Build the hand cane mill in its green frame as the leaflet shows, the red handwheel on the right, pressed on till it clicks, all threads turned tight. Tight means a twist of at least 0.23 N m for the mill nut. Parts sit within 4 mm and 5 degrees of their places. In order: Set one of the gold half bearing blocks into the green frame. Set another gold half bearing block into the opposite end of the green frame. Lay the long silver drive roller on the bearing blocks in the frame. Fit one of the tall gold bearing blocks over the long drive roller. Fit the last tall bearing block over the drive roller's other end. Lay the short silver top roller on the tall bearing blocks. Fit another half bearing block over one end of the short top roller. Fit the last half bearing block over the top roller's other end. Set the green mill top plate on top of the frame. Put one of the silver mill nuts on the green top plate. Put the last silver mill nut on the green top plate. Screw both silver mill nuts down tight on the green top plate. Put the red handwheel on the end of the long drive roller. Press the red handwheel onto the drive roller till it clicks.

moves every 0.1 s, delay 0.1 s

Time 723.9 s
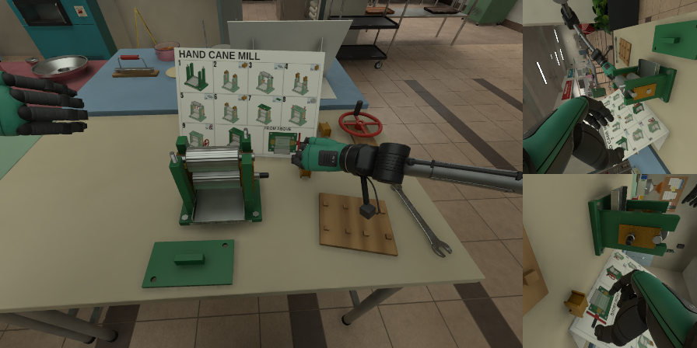C548 R533605361500558581400500500037t515511624i515582625m506544574r490540566l479539559e615544271 L419554329511557582401499514047t515484625i521422625m504422625r488422622l472420609e396586243 E497540

R501525508t500503500i500498500m500500501r500500499l500499500
R501525508t501509499i501491499m500500499
R500522507t500497500i500503500m500500501r500500501l500500501
R501519506
R500512503i499504501
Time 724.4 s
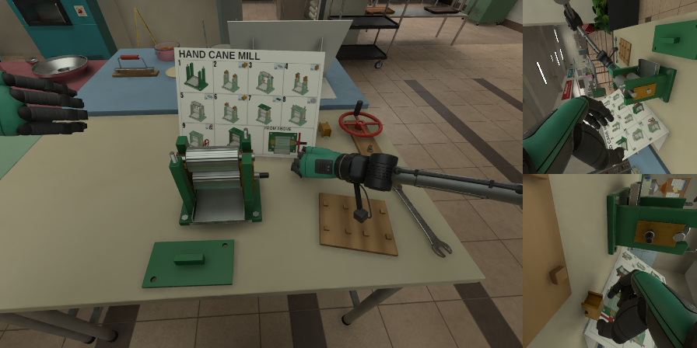C548 R533616364500558581400501499024t516520624i516574625m506544574r490540566l479539559e612550274 L419554329511557582401499514047t515484625i521422625m504422625r488422622l472420609e396586243 E497540

hold
R500500500
hold
hold
Rt500506500i500494500
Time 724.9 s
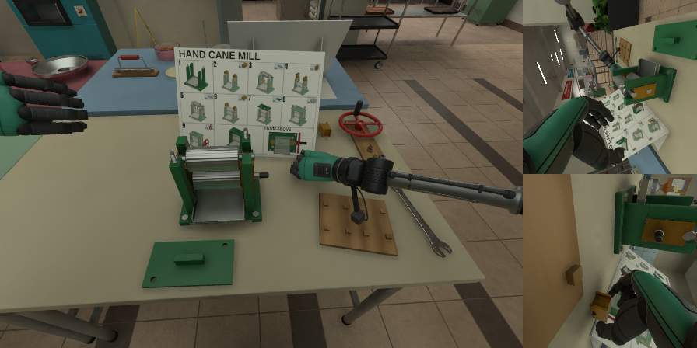C548 R533619365500558581400501499029t515516624i515578626m506543575r490540567l479539560e611552274 L419554329511557582401499514047t515484625i521422625m504422625r488422622l472420609e396586243 E497540

hold
Ri500494500
Rt500504500i500494500
Rt500503500i500494500
Rt500503500i500494500
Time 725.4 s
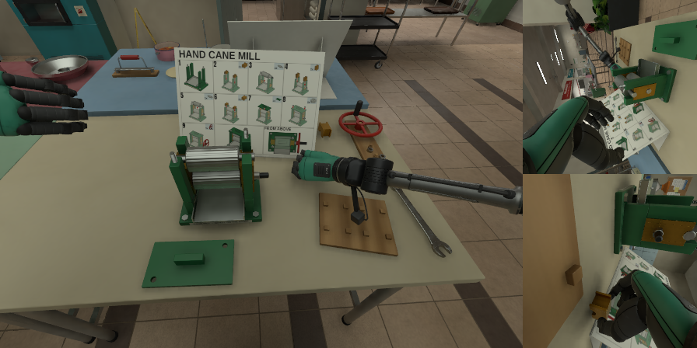C548 R533619365500558581400501499019t515523624i515570626m506543575r490540567l479539560e611552274 L419554329511557582401499514047t515484625i521422625m504422625r488422622l472420609e396586243 E497540

Rt499503500i500494500
Rt499504500i500496500
Rt500501500i500499499
Rt502518495i503479493m500500498r500500498l500500498
Rt504537484i507462481m500500497r500500497
Rt507549473i511452469l501500497
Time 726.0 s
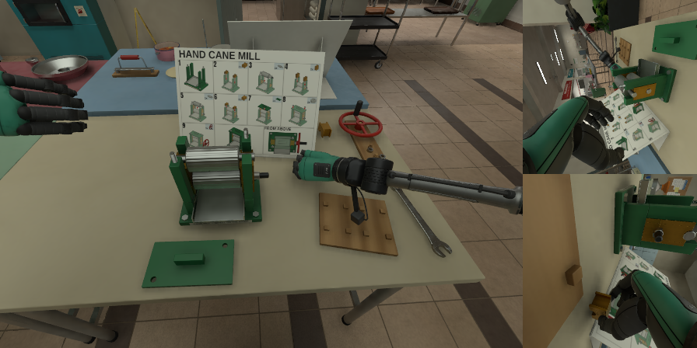C548 R533619365500558581400501499013t515526624i515565625m506544574r490540566l479539559e611552274 L419554329511557582401499514047t515484625i521422625m504422625r488422622l472420609e396586243 E497540

R500494500m500500497r500500497
R500484499i511452469m500500497r500500497l501501497
R496469501501501500500t506545475i511450468m500500497r500500497
R490458501503503499500t505542477i512447467m500500497r500500497l500500498
R483453502505505498500t504539478i513445466m500500497r500500497l500500498
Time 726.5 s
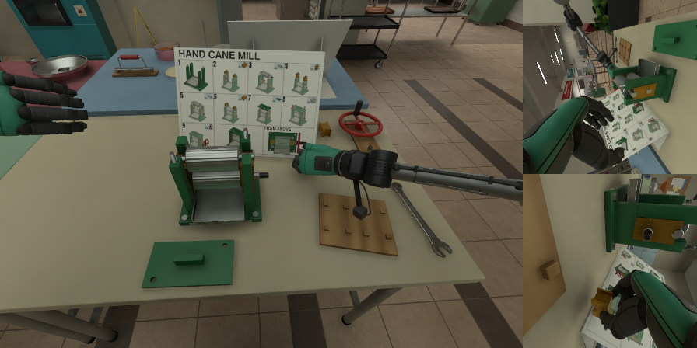C548 R532612366501558582400501500008t517534622i514570625m506544569r490540561l479540555e612549274 L419554329511557582401499514047t515484625i521422625m504422625r488422622l472420609e396586243 E497540

R479451501507507497500
R477450500507507497500i513444465m500500497r500501497l500501498
R477450498507507497500e493491511
R476450496506507498500t503538478m500500497l500501498
R474452493506506498500
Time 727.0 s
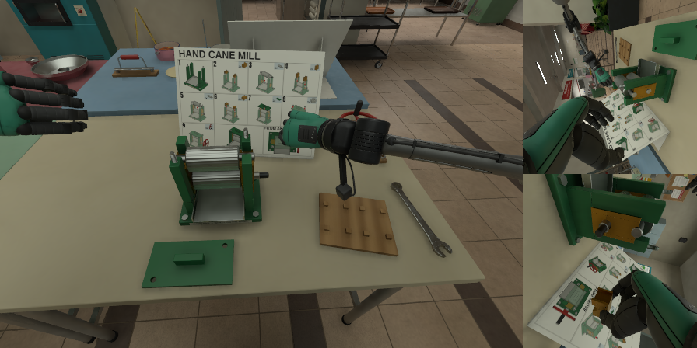C548 R522587366513548587401505512008t517534622i514570625m506544565r490541557l479541552e610545277 L419554329511557582401499514047t515484625i521422625m504422625r488422622l472420609e396586243 E497540

R472454490505505498500m500501498r499501499l500501499
R469457487504504498500
R466460483
R462466479t502538479r500502499
R459473476500499500500
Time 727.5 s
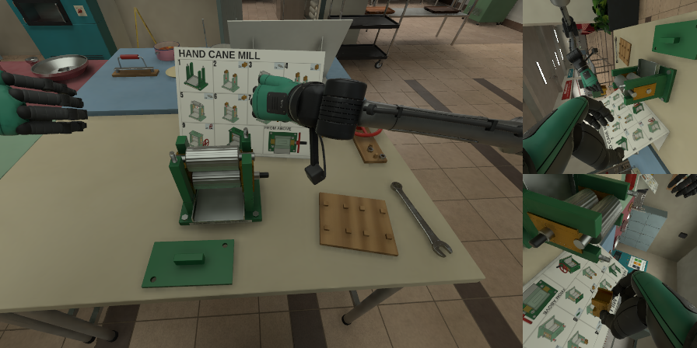C548 R507565360520543588402506519009t517534622i514570625m506545563r490542556l478542551e602540286 L419554329511557582401499514047t515484625i521422625m504422625r488422622l472420609e396586243 E497540

R456481474498497501500e471490520
R455488474497495501500e470491519
R454495475495494502500e469495517
R453502476494493502500e467500516
R452505478494492503500e467502514
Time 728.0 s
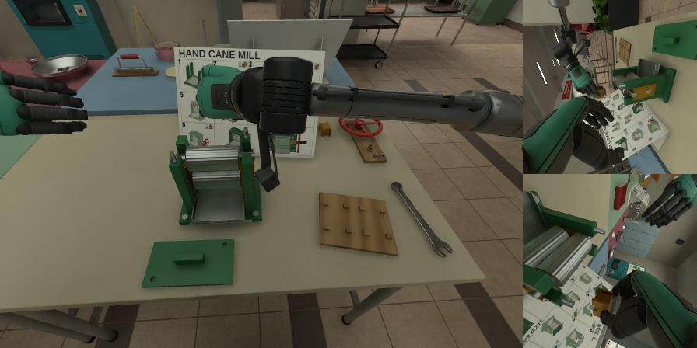C548 R485559348513547587401505512009t516534622i514571625m506545563r490543556l478542551e588536296 L419554329511557582401499514047t515484625i521422625m504422625r488422622l472420609e396587243 E497540

R453510479494491503500e467505512
R454511481494491503500e468507510
R459511484494492503500e471506507
R467510487495494502500
R479506492497496502500
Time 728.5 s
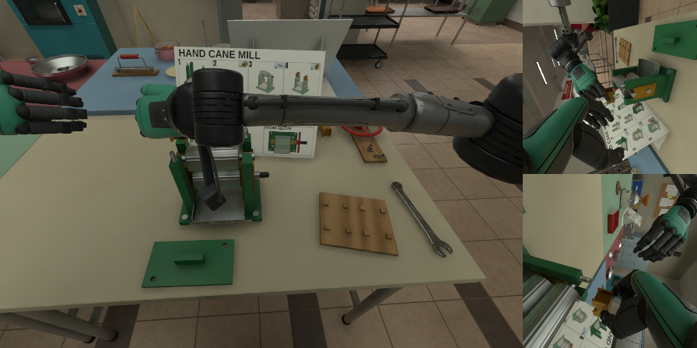C548 R462565339500557582400502498009t516534622i514571625m506545563r490543556l478542551e572538301 L419554329511557582401499514047t515484625i521422625m504422625r488422622l472420609e396586243 E497540

hold
R499500499
hold
Rt502537479i512444464
R500499500500499500500
